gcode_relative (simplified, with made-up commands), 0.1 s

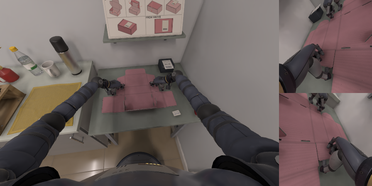R 649 -168 -1, 4 5 -100, 52 85 6, 30, tips 14 15 107, 16 77 108, 6 44 75, -10 40 66, -22 39 60. L 632 135 -1, 5 -5 -100, -62 78 -7, 31, tips 14 -15 107, 16 -78 107, 6 -44 74, -10 -40 66, -21 -39 59. Base. Head -3 54. Camera 123 -4 671, 59 -3 -81, -5 -100 0

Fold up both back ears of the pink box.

T1 G91 G1 X0.2 Y0.1 Z0.9 A0.3 B0.0 C0.1 S27.3
T2 G91 G1 X0.1 Y0.2 Z1.4 A0.0 B0.0 C0.0 S28.6
